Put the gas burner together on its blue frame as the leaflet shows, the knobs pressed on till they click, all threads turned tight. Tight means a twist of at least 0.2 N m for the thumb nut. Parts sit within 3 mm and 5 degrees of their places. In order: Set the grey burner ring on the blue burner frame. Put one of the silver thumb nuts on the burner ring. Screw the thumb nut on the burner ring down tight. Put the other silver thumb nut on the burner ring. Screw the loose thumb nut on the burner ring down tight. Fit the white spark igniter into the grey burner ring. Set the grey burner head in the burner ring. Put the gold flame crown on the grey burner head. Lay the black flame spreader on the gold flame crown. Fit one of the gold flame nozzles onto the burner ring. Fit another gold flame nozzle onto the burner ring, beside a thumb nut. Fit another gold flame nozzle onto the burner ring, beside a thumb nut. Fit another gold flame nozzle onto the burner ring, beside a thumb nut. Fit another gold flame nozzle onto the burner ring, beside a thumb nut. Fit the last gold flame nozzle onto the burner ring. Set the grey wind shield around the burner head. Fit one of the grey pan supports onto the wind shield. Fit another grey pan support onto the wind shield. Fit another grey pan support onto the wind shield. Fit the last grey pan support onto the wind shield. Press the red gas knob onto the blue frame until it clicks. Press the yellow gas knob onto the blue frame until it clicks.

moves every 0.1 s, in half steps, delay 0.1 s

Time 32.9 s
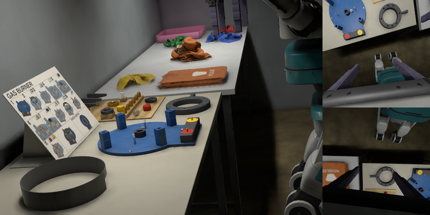C516 R552576761500600500468500405128e606522811 L564564683500600500532500595128e556510609

hold
B502500504
B508500513
B517500526
B526501539
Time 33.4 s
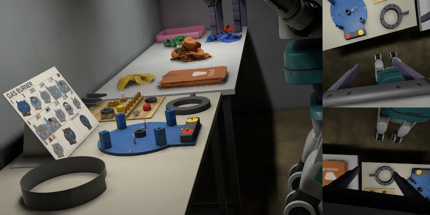C516 R549576759500600500471500404128e603522811 L563564681500600500529500596128e556510608

R496502498 B533502550
B538502559
R497500497 L499500497 B542502566
B546503572
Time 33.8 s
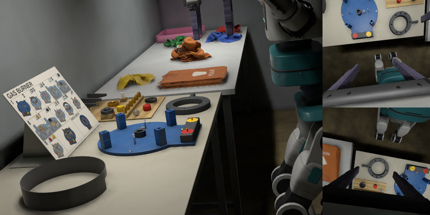C516 R525576747500600500486500401128e574522808 L551564673500600500513500599128e556510600

B548504575
B549504575
L501500498 B547503573
B544503570
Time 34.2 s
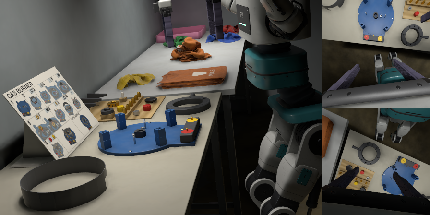C516 R495576724500600500509500400128e530522794 L537564657500600500491500600128e559510588

B540502563
B535502554
B528501544
B520501533
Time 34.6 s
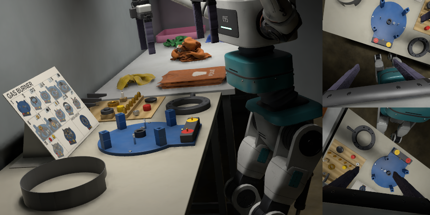C516 R475576701500600500527500404128e495522775 L529564643500600500473500596128e564510579

R503498503 B512500520
L501500503
hold
R501500503
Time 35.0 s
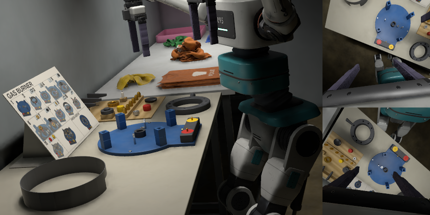C516 R471576694500600500532500405128e484522767 L528564639500600500468500595128e566510576

hold
hold
hold
hold
R504510510499514502460 L493512480
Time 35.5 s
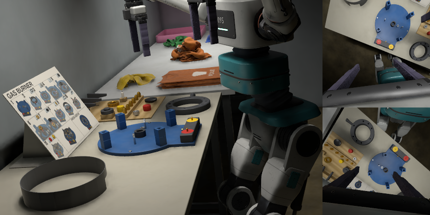C516 R471576695500600500532500405128e485522767 L528564639500600500468500595128e566510576

R508522523498530504460 L488524456
R513536536500546504460 L483538434500498500500
R516546548499560506500 L478546419
R519550554499568506460e522508555 L477550412500498500500e533554458
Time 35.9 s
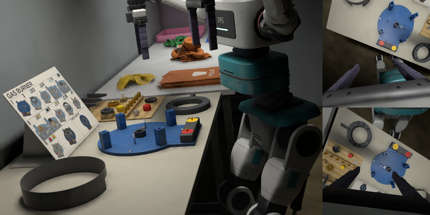C516 R473581699498600500511500401111e486523773 L526569631500600500468500595128e568516570

R519552558501570507460 L476550409e537550464
R519554558504570506460 L476550409498498499500
R519554558504570506468 L476550409
R521552559504572506500 L473550410497498501500
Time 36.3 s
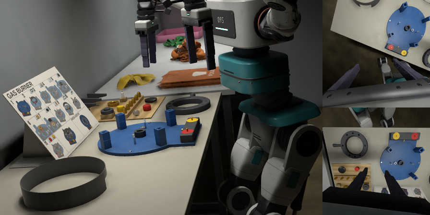C516 R477592712493600503461500408054e490526784 L521580611500600501466499594128e575528562

R522552560504572506500 L476550409499498502500
R522552560507572505500e514514528 L474550408499498502500
R523554558507572503500e512514523 L474550408
R521552557507570503500e510520522 L473550410497498501500
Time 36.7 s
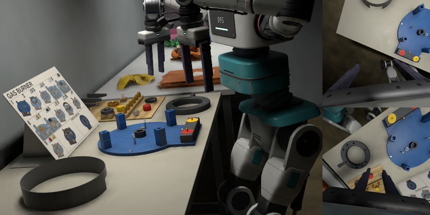C516 R481604725492599511419500441043e493530792 L516591592500600501465499594128e581538558

R522552560508570501500e511524526 L475550411
R524554560508572501500e512528527 L474548413497498501500
R525554558509572499500e514530528 L473546415
R526552557507570499500e520544535 L477536432499498502500
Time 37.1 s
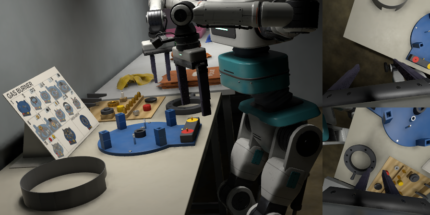C516 R486616737498598519400500491043e496535798 L511602572501600500464500593128e583543557

R527552555507570499500e525552539 L485526453
R529552556508570497500e530560541 L490512476
R527552555508570497500e538558542 L497502492
R525550554508568497500
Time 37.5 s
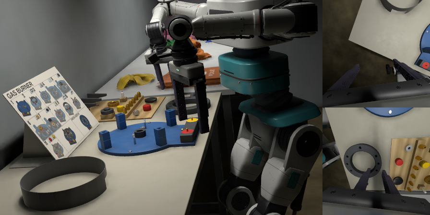C516 R492627750511597522410501543043e501546806 L508608561500600501463499593128e582545556

R523548549506564496500
R517536536504550495500
R512524523503532497500
R506512511503516499500
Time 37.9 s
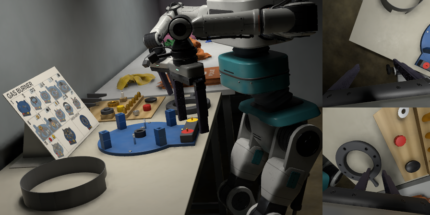C516 R497637760524595518439501579043e511554814 L508608561500600500463500593128e582545556

hold
hold
hold
R500518500499498502500
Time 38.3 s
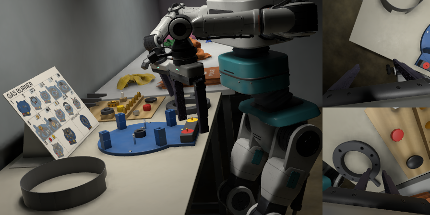C516 R498639761526595517445500583043e512555815 L507608561500600500463500593128e582545556

R500536500e494512499
R501542498e492512499
R501536498e493510497 Le497494501
R500520500 L500500500
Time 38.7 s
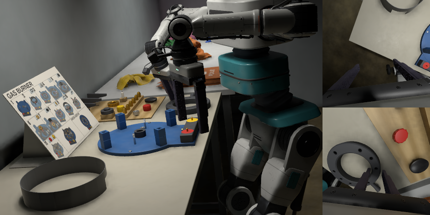C516 R498646761526595517444500583043e511557814 L507608561500600500463500593128e582546556

hold
hold
R500500500500500500460
R500500500500500500460
R500500500500500500460
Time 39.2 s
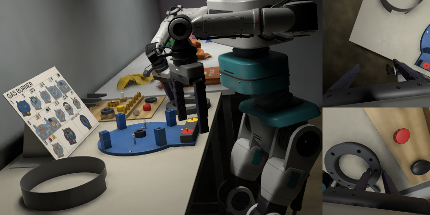C516 R498647761525595517444500583043e511558814 L507608561500600500463500593128e582545556

R500500500500500500463
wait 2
R499494502
R498474499500502500500
R498448490500506500500
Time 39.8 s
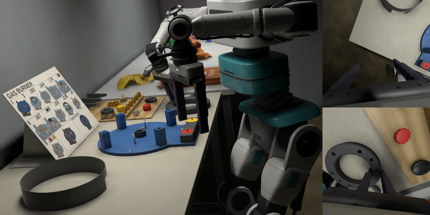C516 R498647761525595517444500583033e511558814 L507608561500600500463500593128e583545556

R494428467496516498500
R490422446494526498500
R486426431495532496500
R486440427493534495500
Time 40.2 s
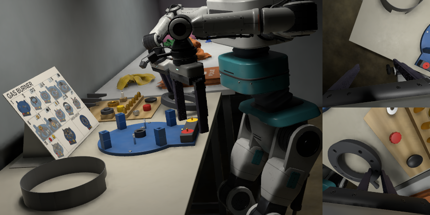C516 R496636756525595516454497589034e509555812 L507608561500600500463500593128e582545556

R484460426493536497500
R484474426494536498500e464482472
R484478426494536499500e465480465
R484480426494536499500e472484473
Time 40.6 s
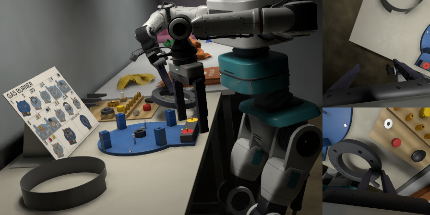C516 R493627741530595509480497598034e499551804 L507608561500600500463500593128e582545556

R484482426492536499500e475486472
R481482427492536499500
R478482399486540503500
R499490491500498500500 B500500500
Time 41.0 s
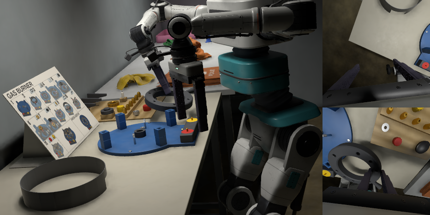C516 R490625732531595507508491599034e491547796 L507607563500600499463501593128e582545557

R497498492495494502500
hold
hold
hold
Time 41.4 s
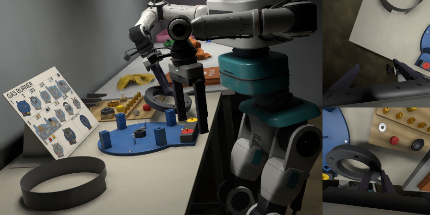C516 R490624732532594512507484599033e490546794 L507608561500600500463500593128e582545557

R496494490 L499502497
hold
R497496492
R496496494
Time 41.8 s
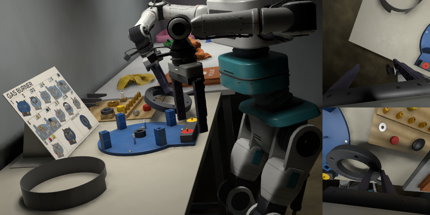C516 R490624732533594512507485599033e490547795 L507608562500600500463500593128e582545557

R498498495
hold
R497498497 L503500499
R497498497
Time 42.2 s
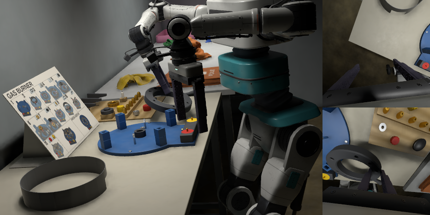C516 R490625732532594511508486599033e491547795 L507608562500600500463500593128e582545557

R499498497 L501500498
R499498497
R502496501
R509498508
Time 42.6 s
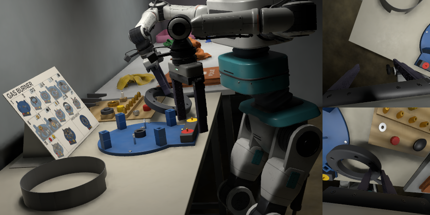C516 R490626732532594511508486599033e491547796 L507608562500600500463500593128e582545557

R518500519494502499500
R523510523490502493500
R523522523487500486500
R522534520484500480500
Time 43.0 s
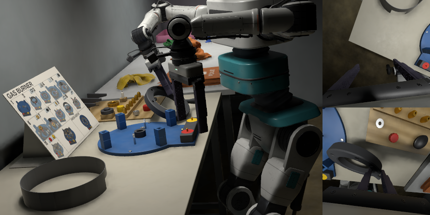C516 R493627735534594507510489599034e495550800 L507608561500600500463500593128e582545557

R521542518483502478500
R520542515482504475500
R517538516484504476500
R513534514484504480500
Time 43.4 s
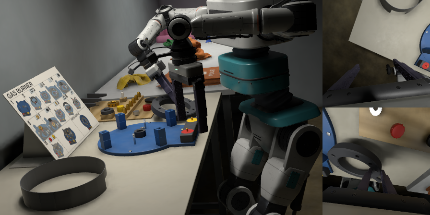C516 R498637740551586496511498599034e498556805 L507608562500600500463500593128e582545557

R512530512487504484500
R507526505e495508496
R502520501496498498500e491500492
R500508500
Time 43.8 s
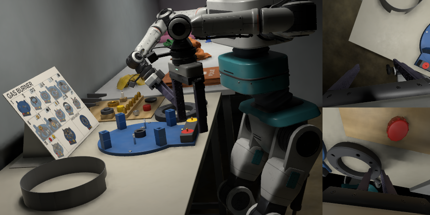C516 R500645742561578488515504599033e499559805 L507608562500600500463500593128e582545557

hold
hold
R500506500497500501514 L500500500
R500510500
hold
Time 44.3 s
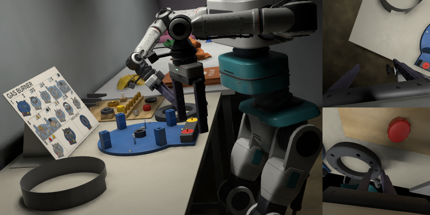C516 R500645742562578488514504599033e498559805 L507608561500600500463500593128e582545557

hold
hold
R500484500
R499458497501502503496
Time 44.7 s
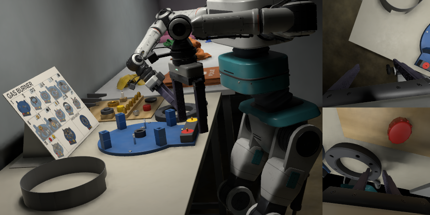C516 R501646742561578488514505599047e498559805 L507608561500600500463500593128e582545557

R490454483502512510500
R478470460504526521500
R468488447508536527500
R465500444512540529500
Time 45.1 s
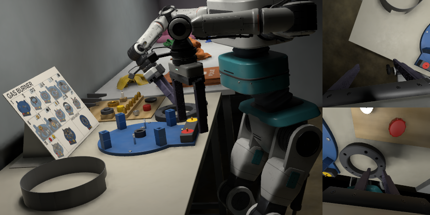C516 R497638736550585482526505596043e502557808 L507608561500600500463500593128e582545557

R464506446513542530500
R464508448515542530500
R465506448517542527500
R465506448519542526500
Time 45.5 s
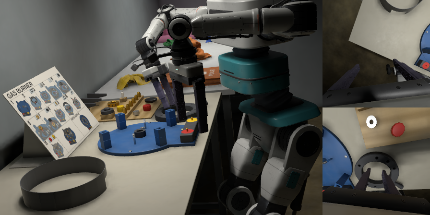C516 R490639725524595481554504584043e500555806 L507608561500600500463500593128e582545557

R467504451520540524500e442474436
R469504454521540522500
R474504463521536518500
R481504472517528512500
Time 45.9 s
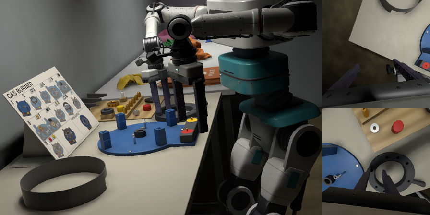C516 R483640714502600492575503566043e488550793 L507608561500600500463500593128e582545557

R489502485510516507500
R496500494
hold
hold
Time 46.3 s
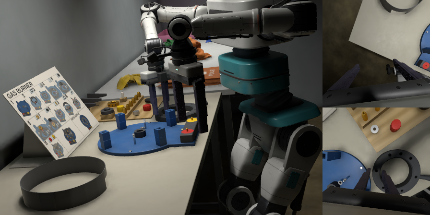C516 R481641711498600499581503558043e482548783 L507608561500600500464500593128e582545557

R503500499500498500500
R509500495500486500500
R518500488500468500500
R529500482500450500500
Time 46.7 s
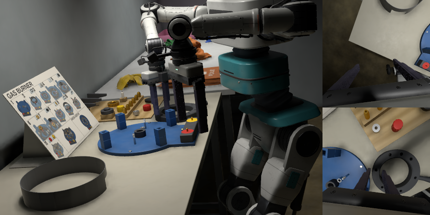C516 R482641710498600499577503564043e482548782 L507608561500600500463500593128e582545557

R536500476500436500500e489494476
R539500475500430500500e488492473
R536500476500434500500e488494471
R530500480498448499500e492496479
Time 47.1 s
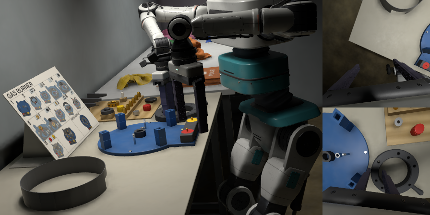C516 R490641706498600498539502592043e480547777 L507608561500600500463500593128e582545557

R521500485498464499500
R511500494500482500500
hold
hold
